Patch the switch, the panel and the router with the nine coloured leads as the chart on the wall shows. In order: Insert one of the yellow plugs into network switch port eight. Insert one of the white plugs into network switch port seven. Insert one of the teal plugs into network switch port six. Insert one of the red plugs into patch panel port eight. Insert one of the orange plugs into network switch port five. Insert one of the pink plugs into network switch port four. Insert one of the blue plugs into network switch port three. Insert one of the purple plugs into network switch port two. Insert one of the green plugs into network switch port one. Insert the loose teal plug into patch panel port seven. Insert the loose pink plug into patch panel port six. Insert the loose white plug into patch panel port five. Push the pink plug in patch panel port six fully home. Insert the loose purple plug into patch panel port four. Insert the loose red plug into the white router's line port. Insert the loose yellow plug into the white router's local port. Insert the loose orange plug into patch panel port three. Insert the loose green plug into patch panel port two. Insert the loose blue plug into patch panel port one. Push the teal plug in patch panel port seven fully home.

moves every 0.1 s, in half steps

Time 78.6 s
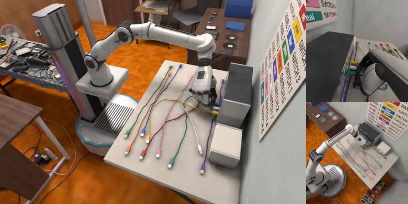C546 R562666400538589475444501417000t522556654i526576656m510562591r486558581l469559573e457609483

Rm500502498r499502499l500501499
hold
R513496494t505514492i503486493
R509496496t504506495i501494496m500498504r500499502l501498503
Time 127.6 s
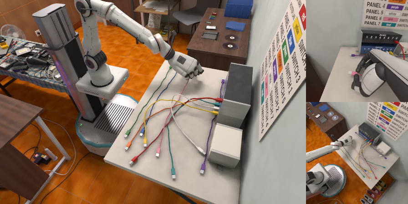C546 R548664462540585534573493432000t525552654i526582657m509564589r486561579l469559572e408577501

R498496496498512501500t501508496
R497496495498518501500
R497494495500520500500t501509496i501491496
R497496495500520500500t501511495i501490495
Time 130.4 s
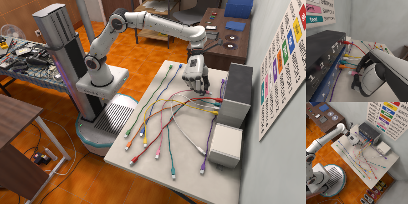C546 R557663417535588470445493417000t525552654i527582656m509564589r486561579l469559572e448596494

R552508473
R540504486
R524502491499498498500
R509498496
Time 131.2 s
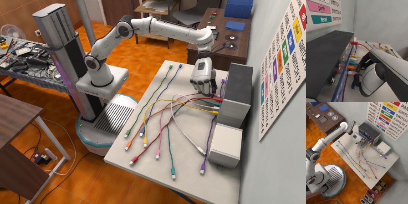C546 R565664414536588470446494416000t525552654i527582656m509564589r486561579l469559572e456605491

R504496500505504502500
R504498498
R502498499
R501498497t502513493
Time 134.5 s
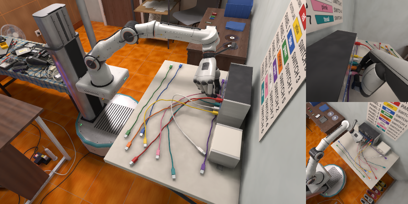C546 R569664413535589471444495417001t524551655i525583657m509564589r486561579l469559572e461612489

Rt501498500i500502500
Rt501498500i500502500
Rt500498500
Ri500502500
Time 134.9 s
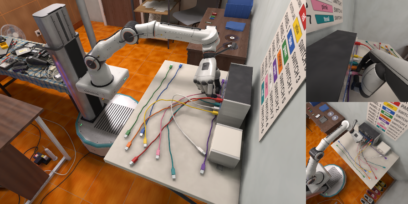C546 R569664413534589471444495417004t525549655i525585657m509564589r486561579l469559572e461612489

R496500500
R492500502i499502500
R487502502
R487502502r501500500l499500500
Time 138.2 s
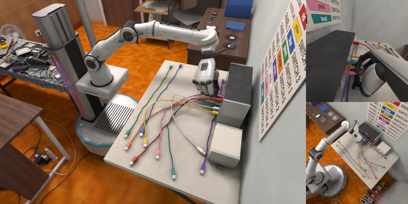C546 R568665412535589470443494418000t522552655i532578657m509562589r486559580l469560572e461611489

R499502498501496502500t499499500i498502500
R495502503t501498500i500503500r500499501
R492494506t500497500i500503501
R489486510t501495500i500506501m500500501
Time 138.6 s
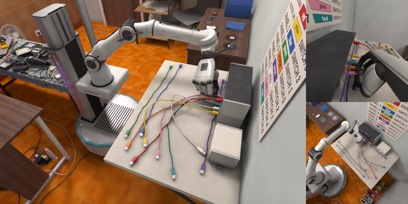C546 R567665413535589470444494417000t521550655i530581657m509561592r486558582l469559574e460609489

R485470511t502494500i498508500m500500507r500499503l501498504
R482452513t503497499i497506499m500500509l501499504
R469434519500498500500i497503499m500500509r499499508
R458426524500494500500i497500499m499501507l501497504
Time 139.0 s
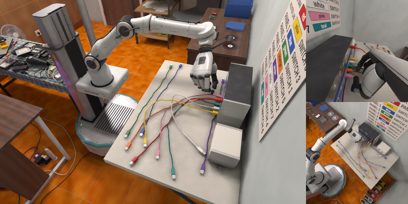C546 R563656416535589470445494417008t524545655i527588657m509561600r486557586l469557578e455603491

R456436534502482499500r500500506l501498504
R458464542502470499500m500501503r500500503l501498504
R460482546502464499500r500501502
R459486553502460499500m500500501r500501502l500500502
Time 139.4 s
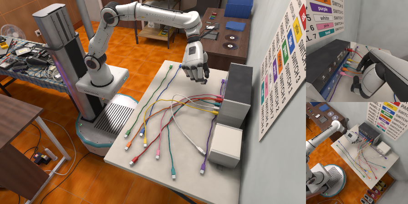C546 R555647424540588477459495409008t524546654i525588657m509562605r486556592l470555582e436588497

R455492559502454499500l500501502
R451496565503448496500
R449498571504442498500
R448500573504440498500
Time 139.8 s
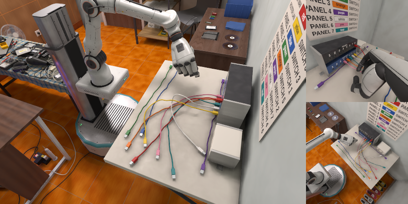C546 R545646440548588497501496400008t524546654i525588657m509562605r486557594l470556585e412577503

R452502567505444497500
R456504561506446499500
R461502554504452500500
R467502547504460498500
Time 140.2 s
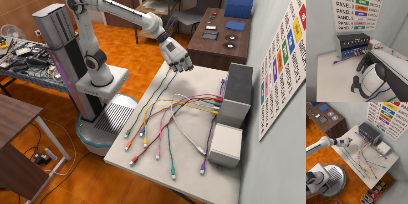C546 R536647455546587517540498408008t524546654i525588657m509562605r486557594l470556585e394575508

R470504543504462500500
R473510542504464500500
R473520542504464500500
R471530542504462500500
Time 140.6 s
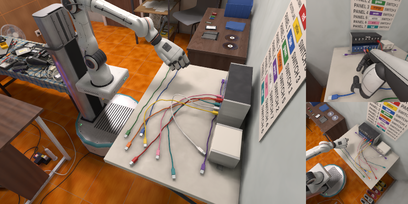C546 R529650466539587530563499422008t524546654i525588657m509562605r486557594l470556585e388575510

R475534541504464500500
R480550532504472498500
R487564524502478499500
R493560512503488501500
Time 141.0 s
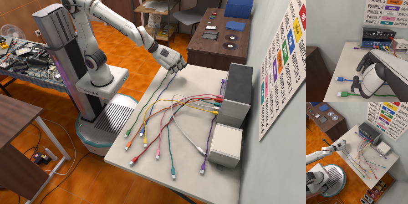C546 R524661474532586539578499438008t524546654i525588657m509562605r486557594l470556585e388575510

R495542504
R498520501502498499500
hold
hold
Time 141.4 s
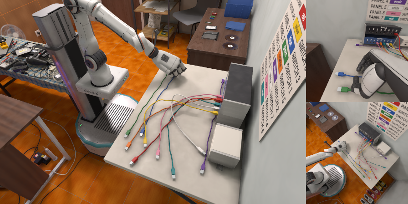C546 R524667475531586541580500440008t524546654i525588657m509562605r486557594l470556585e391575509

R500500500
R501508502500502500500
R504518505
R510522511
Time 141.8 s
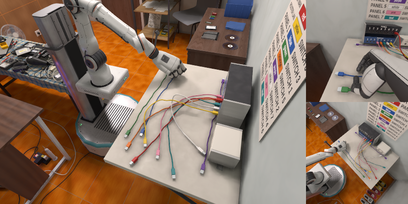C546 R524669475531586540579500439008t524546654i525588657m509562605r486557594l470556585e391575509

R513520518
R513512527502502499500
R515504531
R515500531500500500500
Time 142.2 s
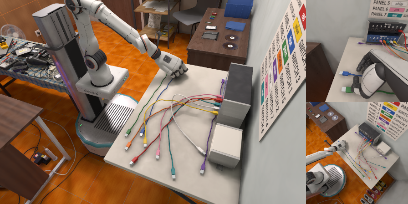C546 R528672480532586541579500439008t524546654i525588657m509562605r486557594l470556585e393575508

R515498531
R515498531
R512498530t501500500
R507496519
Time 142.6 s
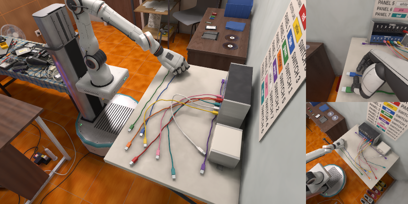C546 R531672487531586541579501439008t524546654i525588657m509562605r486557594l470556585e394575508

R503494505
R497492495
R492492488
hold
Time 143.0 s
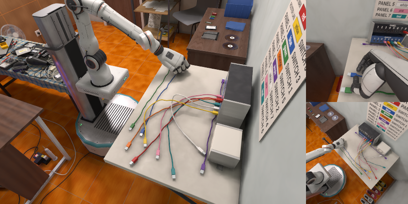C546 R531671487531586541579500439008t525545655i525588657m509562605r486557594l470556585e393575508

hold
hold
R500500500499498498500t500501500i500499500
R501500502497492495500t500506498i501494498m500500498r500500497l500500498
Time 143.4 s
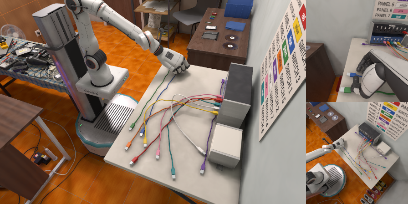C546 R531671486531586541580500439008t525546654i525588657m509562605r486557594l470556585e393575508

R501502502497488495500t500502499i500498499m500500501r499500500l501500500
R500504504497488495500t500506498i501494498m500500498r500500497l501500498
R503504505497490495500t500499501i500501501m500500502r500500501l500500501
R502506504497494495500t500501500i500498500m500500499r500500499l500500499
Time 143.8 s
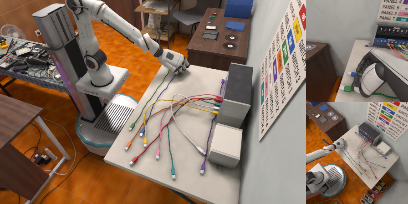C546 R531671487531586541584495447000t525551653i526583655m509561604r486557592l470556583e395575507

R501504502498496496500t499497501i499502501m500500502r500500502l500500502
Rt499498501
Rt499497502
hold
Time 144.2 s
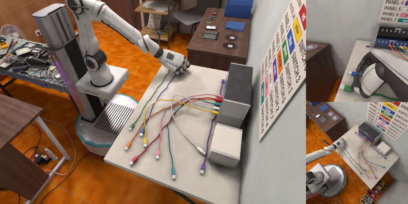C546 R532672488531585541585493448004t525549654i525585656m509561605r486557594l470556585e395575507

hold
hold
Rt500506500i501496500
hold
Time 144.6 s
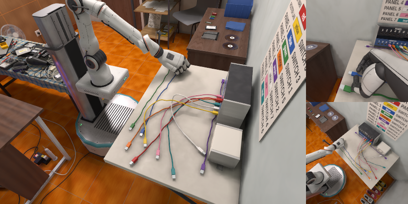C546 R532672488531585541585494448003t525549655i525585656m509561605r486557594l470556585e395575507

Ri501495500
Rt500501499i500498499l500500499
Rt501506496i501494496m500500497r500500497l501500497
Rt501511494i501489494m500499495r500500496l501500496
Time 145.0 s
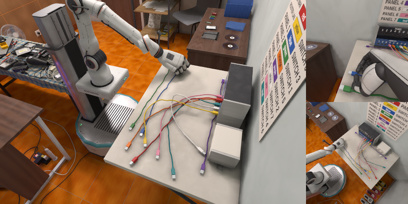C546 R531672488532585541585493448000t525552655i526582656m509561605r486557593l470556584e395575507

Rt501512494i502488494r500500496l501501496
R498496501t501513494m500500495r500500496l501501496
R498490501m500500495r500500496l501501496
R500484500r500500496
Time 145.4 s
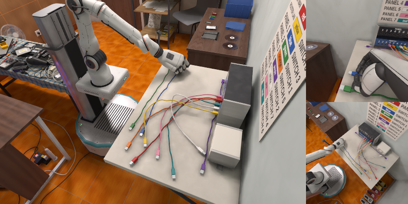C546 R531672488532585541585493448000t524552655i526582656m509561599r486557589l470557579e395575507

R499478498i502488494m500500496r500501496l500501497
R497472499m500500496r500501496l500501497
R497470499
R500472500m500501496r499501496l500501497
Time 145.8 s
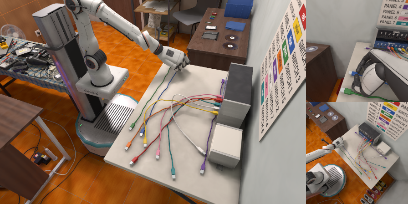C546 R531666488532585541585493448000t524552655i526582656m509561593r486558583l470558575e392575508

R500480500t502511494i502490495
R498490501t501507496i501494497m500501497r499501497l500501498
R497496499t501505497i501495498m500502498r500502498l500501499
R499498498
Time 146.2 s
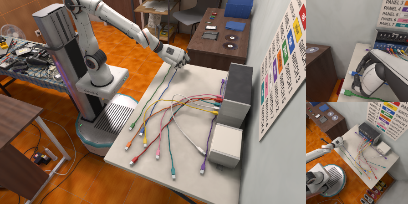C546 R531663488532585541585493448000t524552654i526582656m509562590r486559580l469559572e391575509

Rr500502499
hold
R506496490500506500500t501507497i501494497
R518490474500514500500
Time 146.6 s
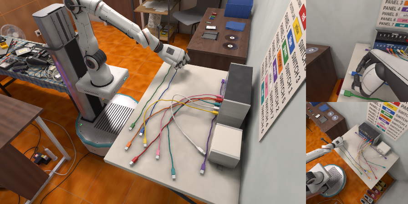C546 R532663487533585541584493447000t524552654i526582656m509564589r486560579l469560572e392575508

R529486458500520500500t501508497i501493497
R533484449498526501500t501509496i501492496
R535484448497528499500t502511495i502490495
R531486454497528499500t502512494i502489494
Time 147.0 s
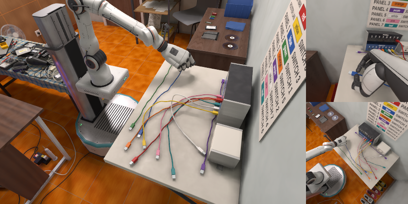C546 R540660476539586534574494433000t524552654i526582656m509564589r486560579l469560572e397575507

R527488458497526499500t502513494i502488494
R526490461497526499500
R525490459499526498500
R524492462500526500500
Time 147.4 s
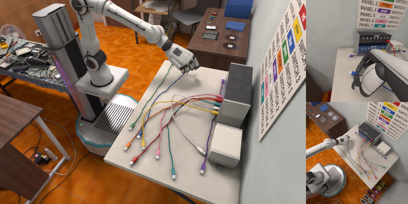C546 R546659467545586526559494420000t524552655i526582656m509564589r486561579l469560572e402575505

R523492460498528501500
R524494458497534499500
R527494454497538499500
R527496454498538501500
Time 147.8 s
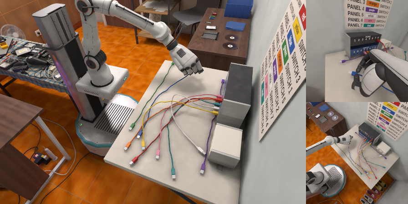C546 R552658457549586515538494408000t524552655i526582656m509564589r486561579l469560572e409577503

R524496458498538501500
R522498458497540499500
R520500457496540500500
R515504457498538501500
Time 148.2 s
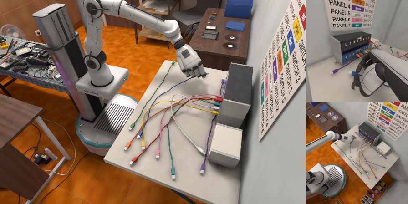C546 R557657447551586500510494401000t524552655i526582656m509564589r486561579l469560572e420580502

R512504459498538501500
R507506459498538501500
R502508462498538501500
R495512458498538501500
